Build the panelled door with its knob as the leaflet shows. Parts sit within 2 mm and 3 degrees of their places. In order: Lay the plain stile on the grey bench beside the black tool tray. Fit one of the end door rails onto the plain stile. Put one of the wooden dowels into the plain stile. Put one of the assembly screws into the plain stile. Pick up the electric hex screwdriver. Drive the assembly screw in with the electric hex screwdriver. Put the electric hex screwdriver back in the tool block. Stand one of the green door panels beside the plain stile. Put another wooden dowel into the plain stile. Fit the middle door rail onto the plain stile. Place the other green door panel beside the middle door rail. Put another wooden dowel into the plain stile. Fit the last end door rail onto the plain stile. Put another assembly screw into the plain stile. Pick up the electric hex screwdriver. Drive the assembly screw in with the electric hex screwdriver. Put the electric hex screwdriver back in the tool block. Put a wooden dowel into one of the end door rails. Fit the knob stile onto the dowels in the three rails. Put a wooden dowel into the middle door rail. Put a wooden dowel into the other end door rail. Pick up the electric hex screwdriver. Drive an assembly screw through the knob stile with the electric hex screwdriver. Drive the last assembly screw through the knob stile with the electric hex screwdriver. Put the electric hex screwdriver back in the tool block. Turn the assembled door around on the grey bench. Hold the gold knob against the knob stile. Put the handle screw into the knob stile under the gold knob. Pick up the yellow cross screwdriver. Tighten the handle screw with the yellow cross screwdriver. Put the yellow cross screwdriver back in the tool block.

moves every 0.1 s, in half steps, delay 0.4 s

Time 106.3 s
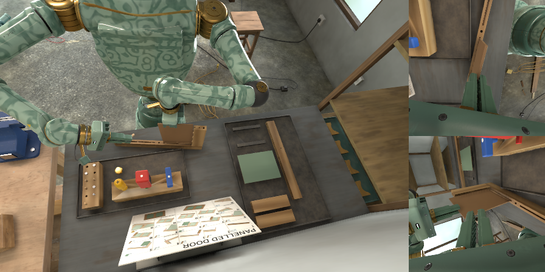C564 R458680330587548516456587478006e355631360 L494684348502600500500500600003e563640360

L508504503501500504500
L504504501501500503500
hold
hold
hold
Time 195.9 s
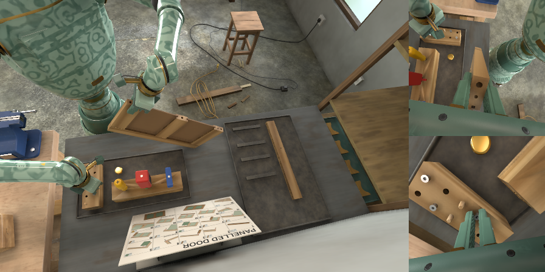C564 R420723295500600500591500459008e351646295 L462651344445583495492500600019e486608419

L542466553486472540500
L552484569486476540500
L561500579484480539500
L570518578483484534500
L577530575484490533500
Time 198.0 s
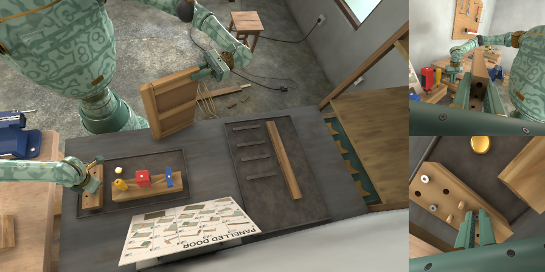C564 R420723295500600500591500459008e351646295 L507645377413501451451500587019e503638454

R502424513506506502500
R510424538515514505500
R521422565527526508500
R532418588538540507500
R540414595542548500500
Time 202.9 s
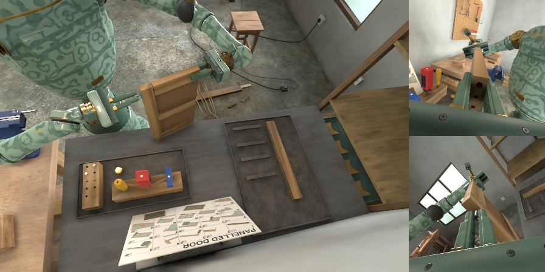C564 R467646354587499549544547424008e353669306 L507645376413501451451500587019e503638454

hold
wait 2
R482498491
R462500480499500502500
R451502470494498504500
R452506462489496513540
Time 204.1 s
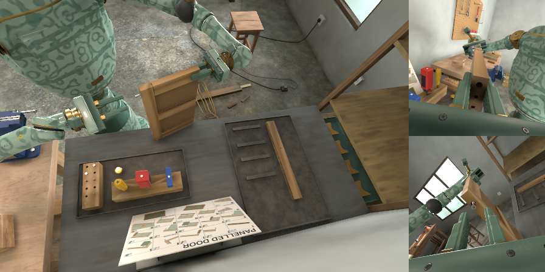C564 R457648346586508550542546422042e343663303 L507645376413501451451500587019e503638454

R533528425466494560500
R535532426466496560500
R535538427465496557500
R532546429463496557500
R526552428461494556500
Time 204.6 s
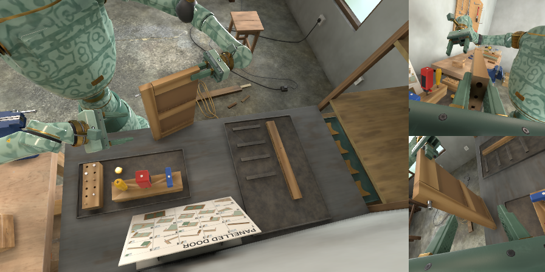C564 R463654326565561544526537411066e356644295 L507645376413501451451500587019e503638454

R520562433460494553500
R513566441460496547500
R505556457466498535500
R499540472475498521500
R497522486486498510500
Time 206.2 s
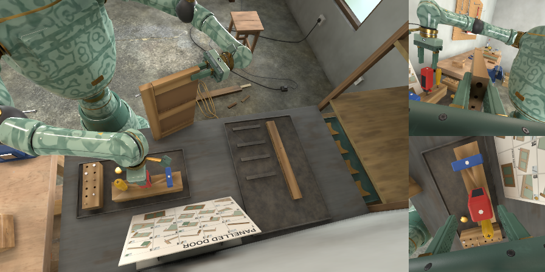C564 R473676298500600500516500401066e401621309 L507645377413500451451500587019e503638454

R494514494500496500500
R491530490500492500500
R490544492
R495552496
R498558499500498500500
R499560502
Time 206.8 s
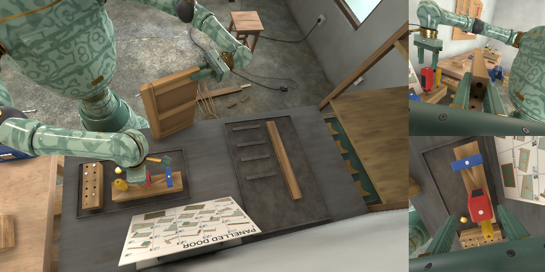C564 R472678298500600500518500402066e401622309 L507645377413500451451500587019e503638454

R497558501
R497554501501500498500
R497544501
R497530501
hold
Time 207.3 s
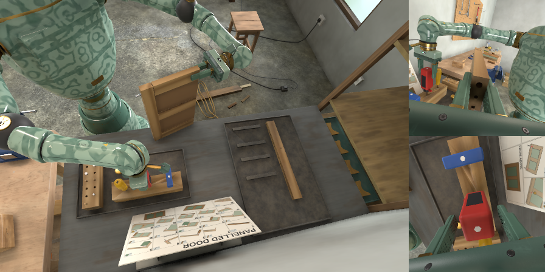C564 R471691297499600500520500402066e401629309 L507645377413500451451500587019e503638454

R499502502
R500498500
R498500499500500500460
R497500501500500500460
R497498501500500500460
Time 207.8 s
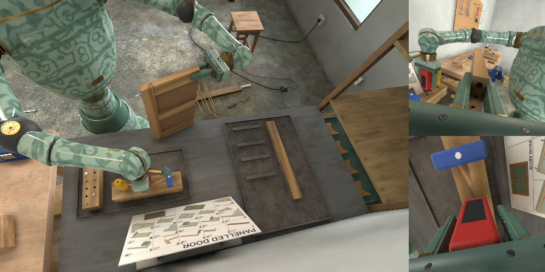C564 R471701297500600500520500402066e401635310 L507645377413500451451500587019e503638454

R500498500500500500490
R500498500500500500490
R500498500500500500490
hold
hold
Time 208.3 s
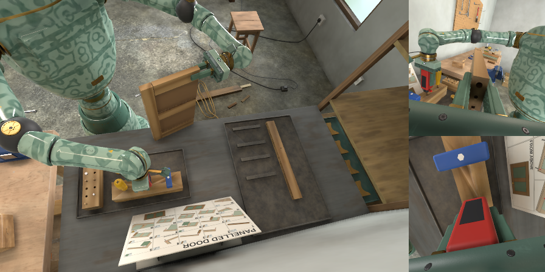C564 R471702297500600500520500402042e401635310 L507645377413500451451500587019e503638454

hold
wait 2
R498496499
hold
hold
R498494499498500499500
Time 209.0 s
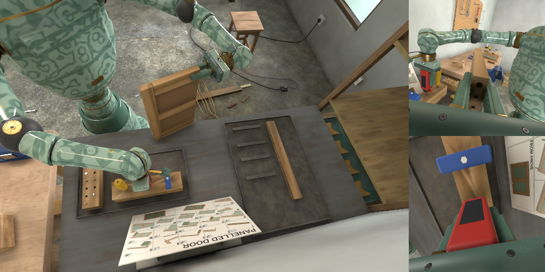C564 R471702297499600501520501402041e402635310 L507645377413500451451500587019e503638454

R498482499
R498460499
R500440500
R499424497
R500414500499500497500
R501412503501498496500
R504412506510488489500
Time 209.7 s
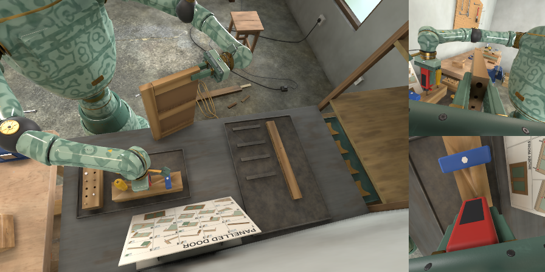C564 R471698297500600501520501402041e401633309 L507645376413500451451500587019e503638454

R510412514524474475500
R510418519529466460500
R505426521527468448500
R496434522522472440500
R490442522515476435500
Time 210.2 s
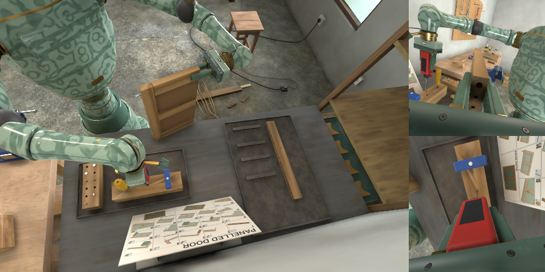C564 R472677297504600503523503403041e399622307 L507645377413500451451500587019e503638454

R481450523509480433500e395566467
R475454523503482433500e395568477
R468458525496486433500
R463462527493488432500
R456468529488488432500
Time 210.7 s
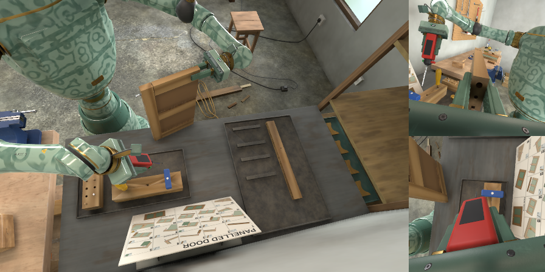C564 R473659302543586528551503414041e379626297 L507645376413500451451500587019e503638454

R449472530486490433500
R440476536481490434500
R431480543477490434500
R428486546474490442500
R427494548475490453500e421530537
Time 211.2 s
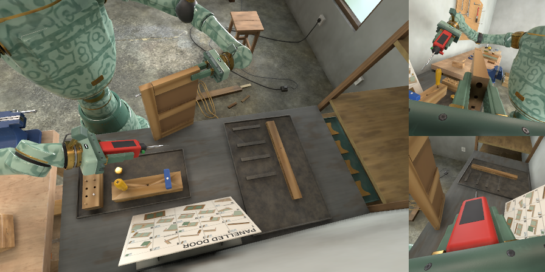C564 R465649309581548534553466423041e351642294 L507645376413500451451500587019e503638454

R427500548474488461500
R424504551474484467500
R420508556475480476500
R434510548480482484500
R454508534486486491500
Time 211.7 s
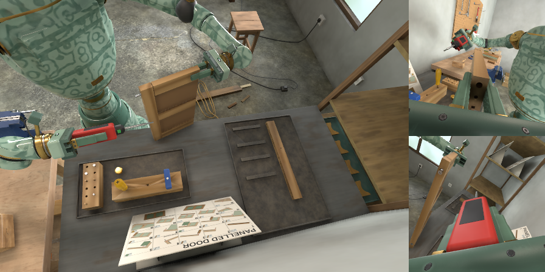C564 R448645320593508536530428438041e325651302 L507645377413500451451500587019e503638454

R476504519
R491502507498496499500
R497500503
hold
hold
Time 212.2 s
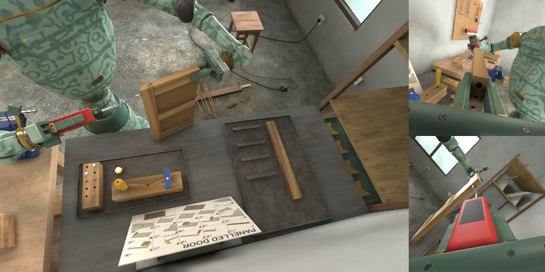C564 R431647332587498549522412458041e312659313 L507645377413500451451500587019e503638454

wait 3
R497500501
hold
hold
R509498505
R518498509
R522496510
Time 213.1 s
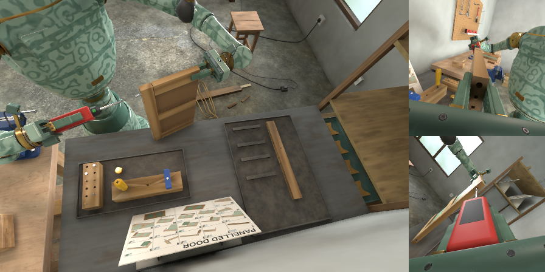C564 R430647333586499550523412459041e311659314 L507645376413500451451500587019e503638454

R521498512
R517498511
R514498509
R511498506
R507498505
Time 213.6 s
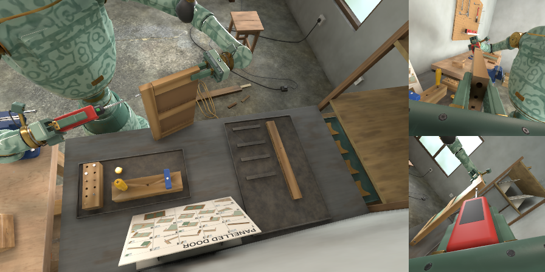C564 R433647334586499550523412459041e314659312 L507645376413500451451500587019e503638454

hold
hold
hold
R503498503
R506498506
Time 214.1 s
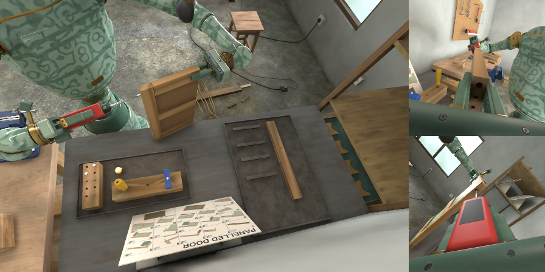C564 R437647336586499550523412459041e318660310 L507645377413500450450500587019e503638454

R508498507
R510498508
R508496507
R506498506
R507498509
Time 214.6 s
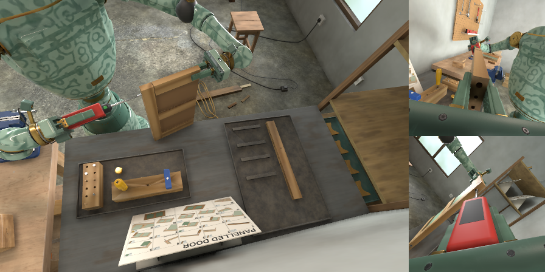C564 R438647336586499550522412459041e318660310 L508645377413500450450500587019e503638454

R507498509
R509498510
hold
R507498509
R507498509
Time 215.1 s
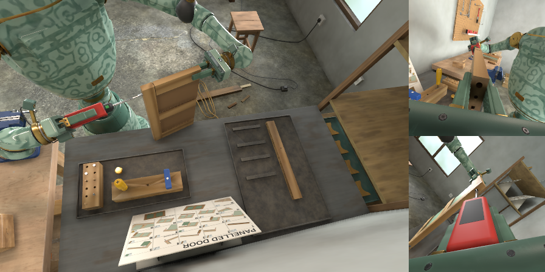C564 R439647337587499550522411459041e320660309 L508645377413500450450500587019e503638454

R509498510
hold
R507498509
R507498509
R509498510
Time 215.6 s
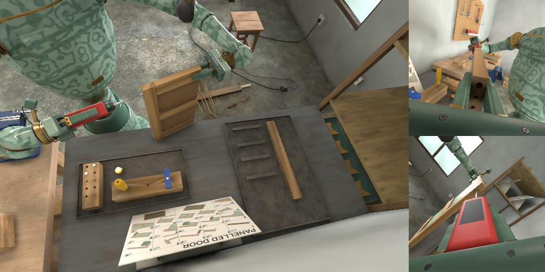C564 R440647338587499550522411460041e321660309 L508645377414500450450499586019e503638454

hold
R508498507
R508498507
R509498510
hold
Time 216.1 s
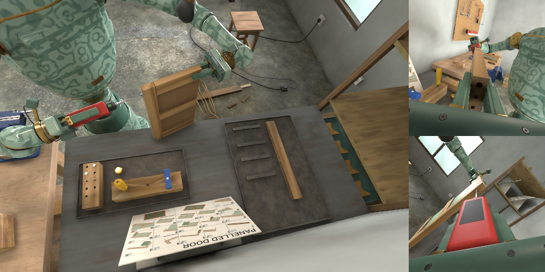C564 R440647338587499550522411460041e321660308 L508645377414500450450499586019e503638454

R507498509
R507498509
R509498510
hold
R509498510
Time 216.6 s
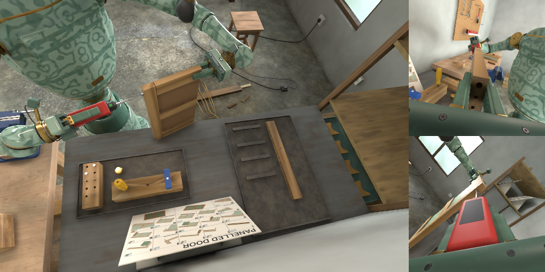C564 R441647338587499550522411460041e322660308 L509645378414500450450499586019e503638454

hold
hold
R509498510
hold
hold
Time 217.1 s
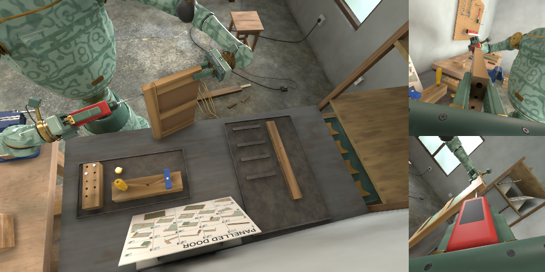C564 R442647339587499550522411461041e323660308 L509645378414500450450498586019e503638454

R509498510
hold
hold
hold
R509498510
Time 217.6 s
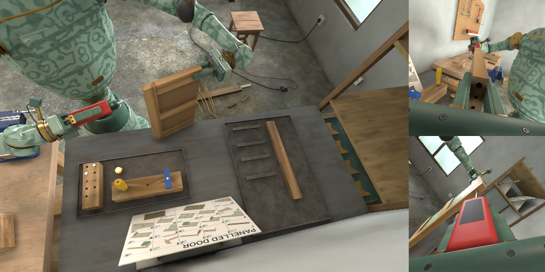C564 R442647339587499550522411461041e323660308 L509645378414500450450498586019e503638454

hold
hold
R509498510
hold
hold
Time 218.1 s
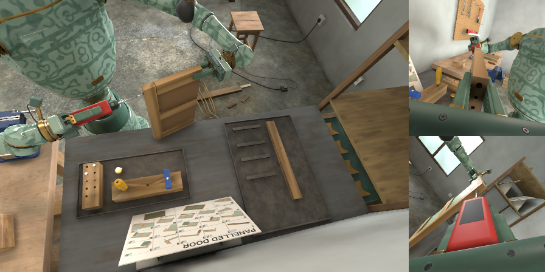C564 R442647339587499550522411461041e323660307 L509645378414500450450498586019e503638454

R509498510
hold
hold
R509498510
hold
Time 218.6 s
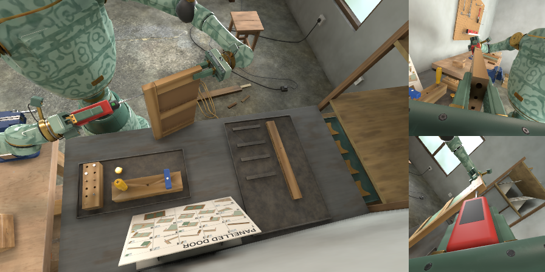C564 R443647339587499550522410461041e324660307 L509645378414500450450498586019e503638454

hold
hold
hold
R504500506504500499500
R501500504499500497500
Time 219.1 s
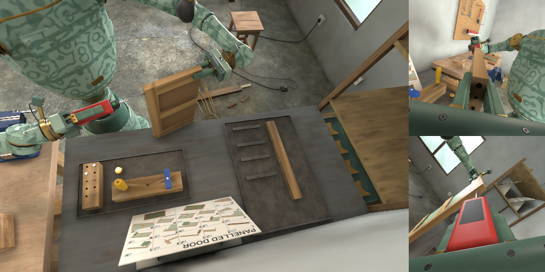C564 R443647340587499550521409463041e324660307 L509645378414500449449496586019e503638455

R497498501495500496500 L484496492491502497500
R494498498493500495500
R491498495
R489498494
R484498492498502499500
R482498491
R487498495
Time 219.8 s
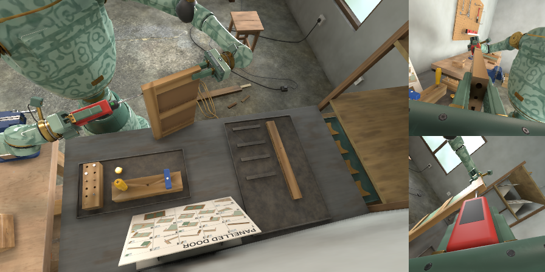C564 R442647339586499551518408467041e323661308 L508645377413500450450499587019e503638454

hold
hold
hold
R484498486500500500500
R472498466501500504500
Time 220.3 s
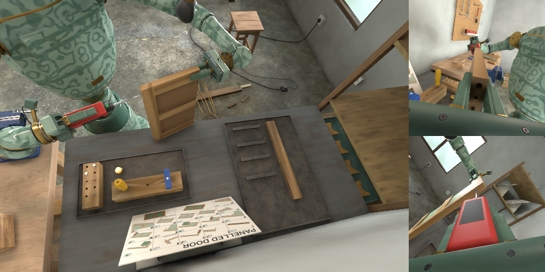C564 R439647337587499550518407467041e320661310 L507645377413500451451500587019e503638454

R491500437502498518500
R520502414504500531500
R543508403507504545500
R551516406510510555500e569458455
R552520419513516560500e577472462
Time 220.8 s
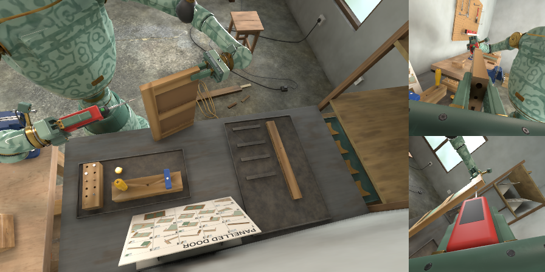C564 R436647332586501550520408467041e317660311 L507645377413500451451500587019e503638454

R553524436516522561500
R552528451516524561500
R551532459516526561500
R548534468514528560500
R545534476513530560500 L496494501
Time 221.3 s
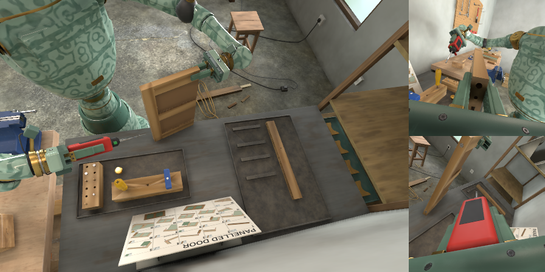C564 R447652309581536546556429457041e332649300 L507645376413500451451500587019e503638454

R541536481509532558500 L483488494499500497500
R539538486507532558500 L467480484503500492500
R535540491502534558500 L445468470507500486500
R532542494499534557500 L426460458511500481500
R529542497492536557500 L415454453513502477500
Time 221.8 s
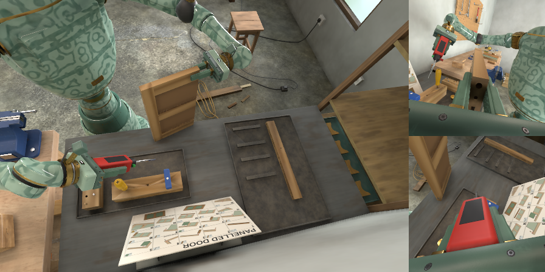C564 R460661299561571536570473434041e356642294 L506645376413500450450500587019e503638455

R525542501487536555500 L415452448513504475500e501448479
R520542503481536548500 L424458439515506469500
R513540505476534542500 L439468433517508464500
R507532505478526532500 L463486436517512459500
R503520503484516520500 L487508447517514457500
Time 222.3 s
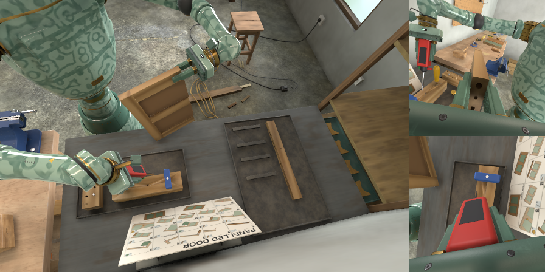C564 R469672296526594521550505414041e382632298 L490637366415522452451500587019e504632458

R501508504490508509500 L506534460516516457500
R499500504 L515552471514516456500
L512574483514514454500
L507594492515514452500
L490606499514512454500
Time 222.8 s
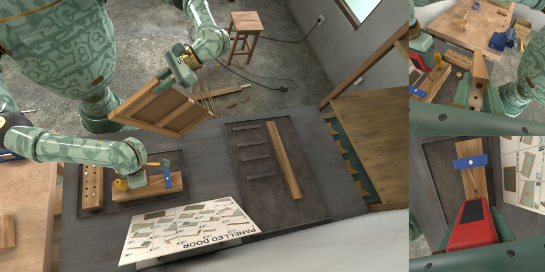C564 R472681296499600501527502404041e401627309 L480635350427560468460500592019e498614439

L473606499514510456500
L455602495512506462500
L442592490510504467500
L438584488508502473500
L441578487506502477500
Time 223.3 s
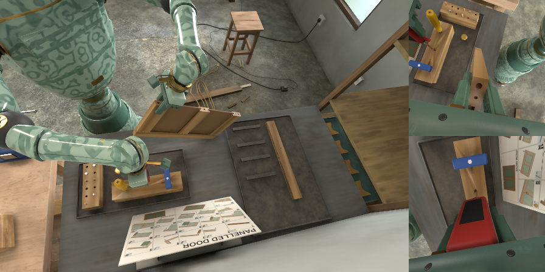C564 R472681296499600500526501404041e401627309 L481658347457589487473501596019e491610426

L454562492504502482500
L470544496502502488500
L480530497500500494500
L482528498500500494500
L482528498502502494500
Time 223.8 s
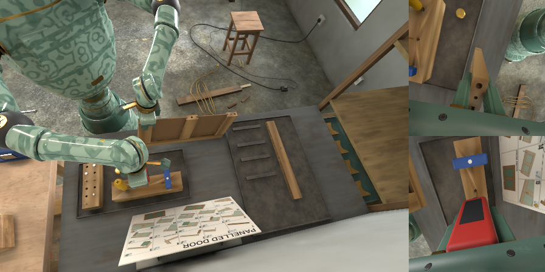C564 R472681296499600500526501404041e401627309 L467682343485599496475500597019e486614418

L482528498502502494500
L486522497501500496500
L488518498501500498500
L492508499
hold
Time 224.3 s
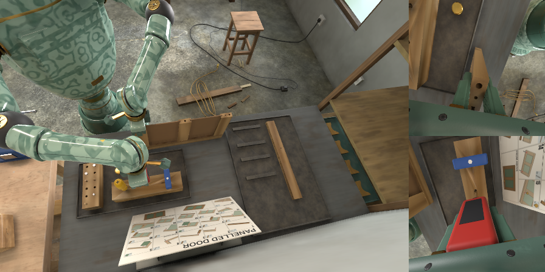C564 R472681296499600500526501404041e401627309 L462691342495600498475500597019e481617412

hold
R499510504 L497498503499502504525
R495522507 L497500503501502503500
R496526505
R497526501 L498500499499500502500
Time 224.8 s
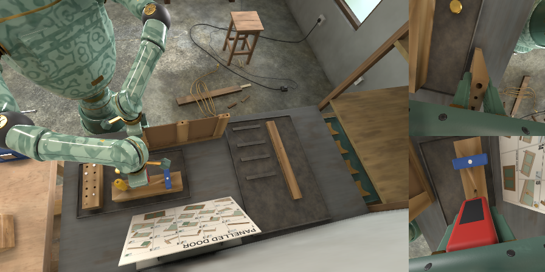C564 R472681296499600500526501404041e401627309 L460695341499600499475501597019e479618409

R499532502
R499540504
R497548503
R497550501
R497540501
